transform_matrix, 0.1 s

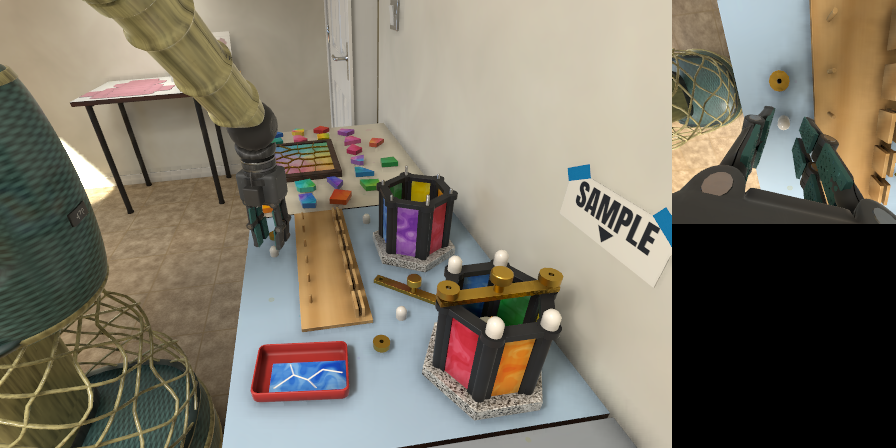R 566 -25 53, 0 0 -100, 92 -38 0, 36. Camera 650 -689 480, 7 84 -53, 99 -11 -5
matrix: 0.385 0.923 0.000 0.566 0.923 -0.385 -0.004 -0.025 -0.003 0.002 -1.000 0.053; gripper: 0.036

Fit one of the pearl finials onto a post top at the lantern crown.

matrix: 0.385 0.923 0.000 0.567 0.923 -0.385 -0.004 -0.025 -0.003 0.002 -1.000 0.049
